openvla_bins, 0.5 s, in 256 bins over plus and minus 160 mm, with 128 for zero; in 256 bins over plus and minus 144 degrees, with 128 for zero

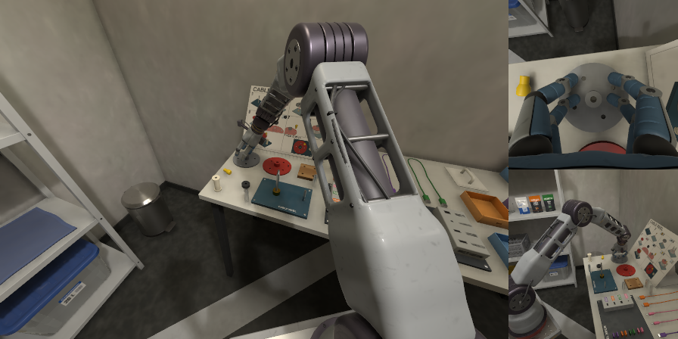R -50 -79 862, -41 56 72, 45 -56 70, 43, tips 18 -29 147, 18 30 146, -18 30 147, -18 -30 146. Base. Head -10 39. Camera 514, 0 -78 -63

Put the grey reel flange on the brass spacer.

128 130 129 128 128 128 87 128 128 128 128 128 128 128 117 128 128 138 128 128 128 128 128 128
